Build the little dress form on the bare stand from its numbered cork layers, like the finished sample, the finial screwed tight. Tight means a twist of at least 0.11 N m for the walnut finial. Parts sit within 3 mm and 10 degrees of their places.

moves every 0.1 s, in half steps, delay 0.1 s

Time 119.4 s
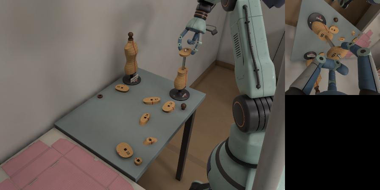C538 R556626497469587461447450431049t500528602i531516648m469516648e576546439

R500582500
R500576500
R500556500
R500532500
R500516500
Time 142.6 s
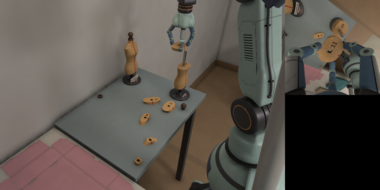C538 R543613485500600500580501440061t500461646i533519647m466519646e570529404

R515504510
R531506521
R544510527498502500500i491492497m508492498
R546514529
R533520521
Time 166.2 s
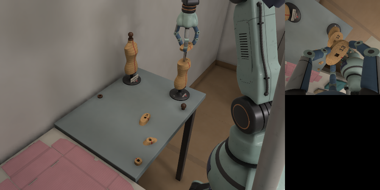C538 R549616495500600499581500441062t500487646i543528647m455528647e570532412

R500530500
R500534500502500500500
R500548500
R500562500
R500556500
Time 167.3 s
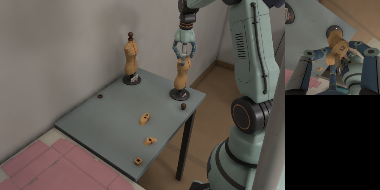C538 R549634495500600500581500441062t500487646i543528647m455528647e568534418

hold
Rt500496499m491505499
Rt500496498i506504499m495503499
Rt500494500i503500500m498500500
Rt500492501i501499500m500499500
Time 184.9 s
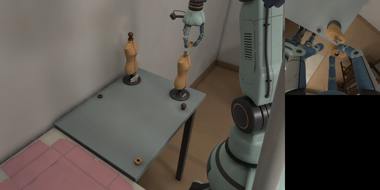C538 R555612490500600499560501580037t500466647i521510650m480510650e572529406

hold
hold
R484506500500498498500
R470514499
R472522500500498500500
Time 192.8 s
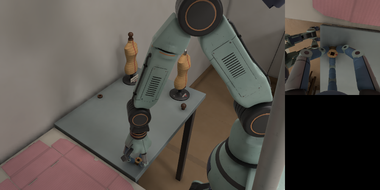C538 R496686384500600500450500587024t500482646i517510646m481510646e532543388

R505478507500508500500
R513456522500524500500
R522438540500542500500
R533424562500560500500
R541420577502572500500
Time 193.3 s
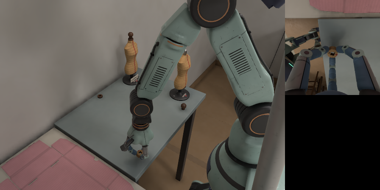C538 R499677389500600500466500594024t500482646i517510646m481511646e541537389

R547422588500578500500
R551428593500580498500
R552432597500582498500
R550436597500580498500
R552438597500580498500
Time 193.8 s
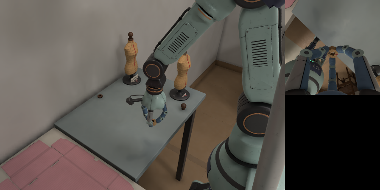C538 R512656413499600499538501593024t500482646i517510646m481511646e565527391

R554440599501582496500
R552440599501582496500
R552440601503582496500
R552442599502580498500
R553440601502582498500
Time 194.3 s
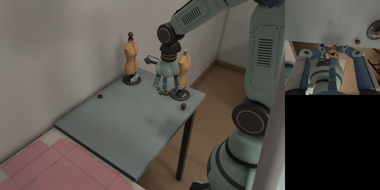C538 R525639439499600499591501541024t500482646i517510646m481511646e574525389

R554440599500582498500
R552442599500580498500
R553442603501580496500
R553444603501580496500
R548452596500576498500
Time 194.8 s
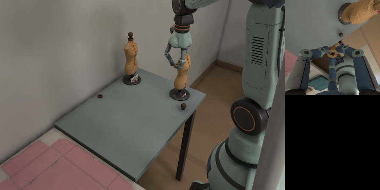C538 R540623467499600499594501466024t500482646i517510646m481511646e573526394

R543460587502566498500
R530472567502546498500
R518484541500528498500
R509494520500514498500
hold
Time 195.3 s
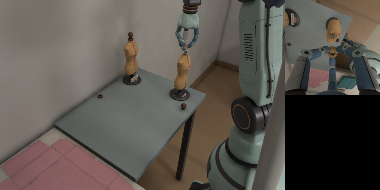C538 R549613487500600499564500423024t500482646i517510646m481511646e571529405

R500500500502500500500
hold
hold
R506504515
R510510528
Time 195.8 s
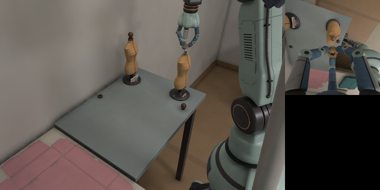C538 R550613487500600500563500422024t500482646i517510646m481511646e571529405

R510516528500502500500
R509522522
R506524513
R501526504
R500528500
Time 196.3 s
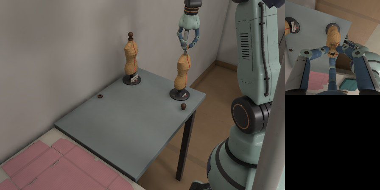C538 R552618493500600500562500421024t500482646i517510646m481511646e571531411

R500528500
R500526500
R500522500
R500514500
hold
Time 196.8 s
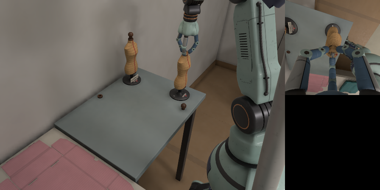C538 R552625493500600500562500422024t500482646i517510646m481511646e570532413

hold
hold
Rt500504499i494497498m505497498
Rt500501500i499500500m501500500
Rt500498500i502501500m498501500
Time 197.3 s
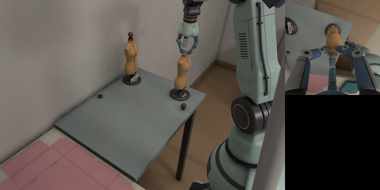C538 R552626493500600500562500422024t500481646i517510647m481511646e570532414

Rt500496500i504502500m496502500
Rt500492500i506503500m494503500
Rt500492500i506503500m495503500
Rt500495500i504502500m498501500
hold
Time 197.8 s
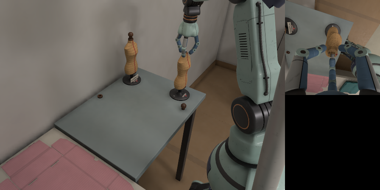C538 R552626493500600500562500422039t500473647i523513647m475514646e570532413

Rm501500500
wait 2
R500484500t500503499i497498499m503499499
R496468501500496498500t500506498i492495497m507496498
R476454515498476498500t500502499i497498499m502499499
R452452525497452495500t500498501i502501501m499501501
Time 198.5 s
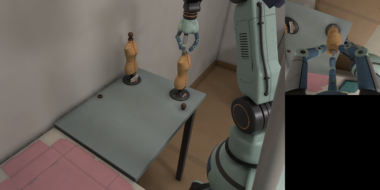C538 R551621494500600500565500424031t500476645i520511645m479512645e570532413

R430476520497432495500
R418508508496420497500t500498501
R416536495498418498500
R413554487500416498500
R410560482500416500500
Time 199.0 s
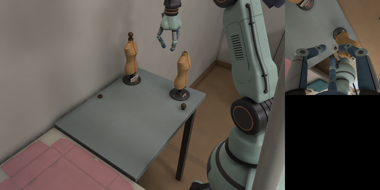C538 R531621496505600499598495483037t500473647i523513647m477514646e563536419

R412560483500418500500
R411560485500420500500
R411558485500420500500
R409558486500418500500
R409558486502418500500
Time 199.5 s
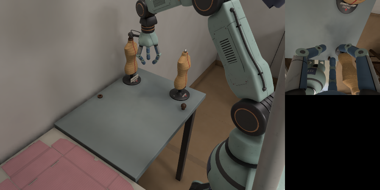C538 R506638492505600502581494558037t500473647i523513647m477514646e551543423

R411556487502418500500
R411556487502418500500
R413558489502418500500
R413558489502418500500
R413558489502418502500
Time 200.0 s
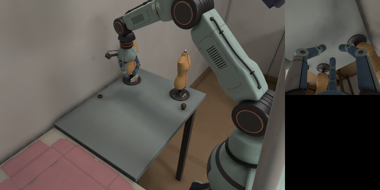C538 R482654488503600507517493598037t500473647i523513647m477514646e538555427

R410562490504416503500
R412562491504416503500
R412564493502418502500
R418560494502426502500
R432552496501436504500
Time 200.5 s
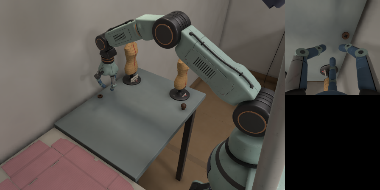C538 R457671485496600507442492581038t500473647i523513647m477514646e524572430

R452538499501454504500
R470524499502472502500
R486510500502486502500
hold
R500500500500500500500
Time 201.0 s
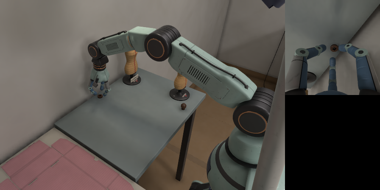C538 R447678484492599506420490559038t500473647i523513647m477514646e517585431

hold
hold
R497506508
R494514513
R492522515
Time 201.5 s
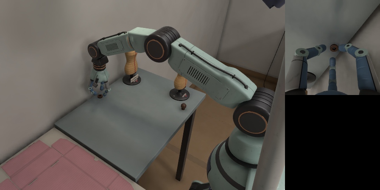C538 R447679485492599506420490559038t500473647i523513647m477514646e517586432

R492526513500502502500
R495524507
R497520504
hold
R500504500
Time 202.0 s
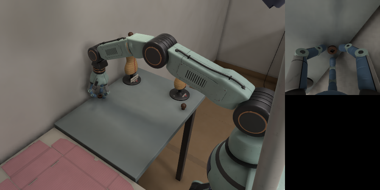C538 R445685488492599506421490560038t500473647i523513647m477514646e516593434

R500500500
hold
Rt500505500i495498500m504497500
hold
Rt500505500i495497500m504497500
Rt500505500i495497500m504497500
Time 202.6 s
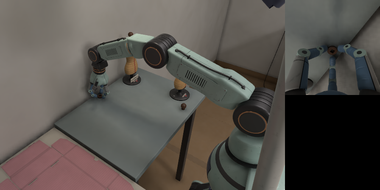C538 R445685488491599506421489560030t500477647i520512647m480512647e516594434

Rt500505500i495497500m504498500
Rt500505500i495497500m504498500
Rt500505500i495497500m505498500
Rt500501500i499499500m501500500
Rt500506497i492495495m507496496
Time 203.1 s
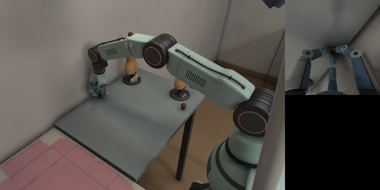C538 R445685488491599506421489560018t500483647i515509648m485509647e516594434

hold
Rt500507497i492495496m507495496
Ri491495496m509495496
Rt500505499i490495496m510495496
Rt500505498i489494495m511494495
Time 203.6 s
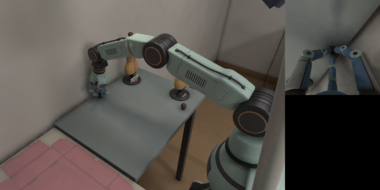C538 R445685488491599506421489560013t500487645i513507646m485508646e516593434

Rt500506497i488494493m512494494
R500502500t500507497i487493493m513493493
R502494500t500508496i486492492m514492492
R508480501i485492491m515492492
R526454502500498500500t500510495i484492490m516491491
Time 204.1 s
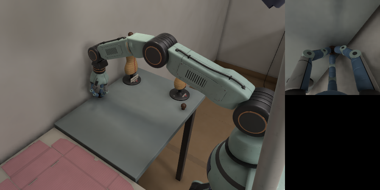C538 R446684488491599506421489560013t500487645i513506647m486508646e516593434

R546434503i483491490
R570418507500498500500t500511494i482491489m517491490
R586414507t500512493i481490488m519490488
R596418506500496498500
R602422507
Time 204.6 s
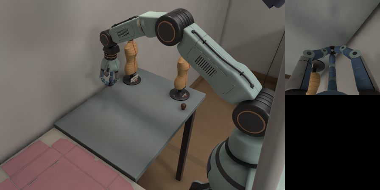C538 R463664489491599507420489558013t500487645i513506647m486508646e526571431

R606424508498498498500
R608426508498498498500
R608430508498496498500
R608430508
R608432508498498498500
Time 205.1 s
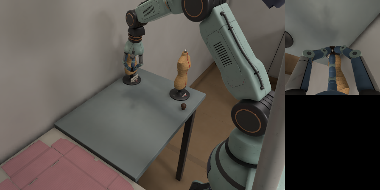C538 R492644492490599506418489556013t500487645i513506647m486508646e545548425

R608432508
R608430508500498498500
R608430510500496498500
R608432508
R608434508498498498500
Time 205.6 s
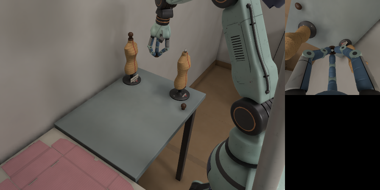C538 R521625494490599506417488554013t500487645i513506647m486508646e561536416

R606440508
R598450505498498498500
R572466503
R546480503
R522492501500498498500
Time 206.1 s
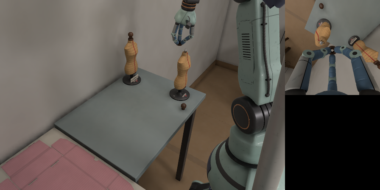C538 R545612495490599505416489553013t500487645i513506647m486508646e571530409

R508498501
R500500500500500498500
hold
hold
R513506494
